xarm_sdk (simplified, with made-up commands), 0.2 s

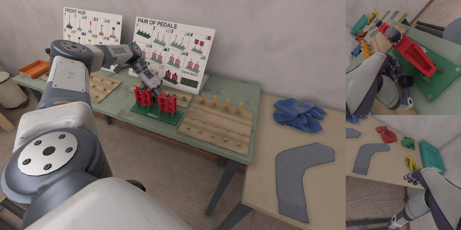R 425 -440 254, 0 0 -100, 100 0 0, 96, tips 15 -12 123, 21 106 124, 4 106 125, -13 107 122, -28 104 102. L 451 573 9, 2 -9 -100, -15 98 -9, 23, tips 16 -21 107, 16 -73 108, 6 -44 75, -10 -40 66, -22 -39 59. Base. Head 47 46. Camera 105 59 533, 47 51 -72, 74 -68 0
right.set_servo_cartesian([425.4, -440.4, 254.2, -180.0, 0.0, 90.0])
right.set_gripper_position(850)
right.move_thumb(15.0, -12.0, 123.1)
right.move_index(21.1, 105.7, 124.2)
right.move_middle(4.0, 106.3, 125.3)
right.move_ring(-12.5, 106.7, 121.6)
right.move_little(-28.1, 104.4, 102.2)
left.set_servo_cartesian([451.0, 573.5, 9.4, -174.7, 0.2, -171.2])
left.set_gripper_position(202)
left.move_thumb(16.3, -20.7, 106.7)
left.move_index(16.4, -73.3, 108.2)
left.move_middle(6.4, -43.7, 74.7)
left.move_ring(-9.6, -40.2, 65.9)
left.move_little(-21.7, -38.6, 59.1)
base.move(0.0, 0.0, 0.0)
head.move(47.4, 45.8)

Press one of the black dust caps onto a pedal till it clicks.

right.set_servo_cartesian([425.3, -440.5, 254.1, -180.0, 0.0, 90.0])
right.move_thumb(14.9, -12.0, 123.1)
left.set_servo_cartesian([450.7, 573.4, 6.2, -174.7, 0.3, -171.3])
left.set_gripper_position(200)
left.move_thumb(16.2, -20.5, 106.7)
left.move_index(16.4, -73.3, 108.1)
left.move_middle(6.3, -43.7, 74.8)
left.move_ring(-9.5, -40.2, 65.9)
left.move_little(-21.3, -39.0, 58.4)
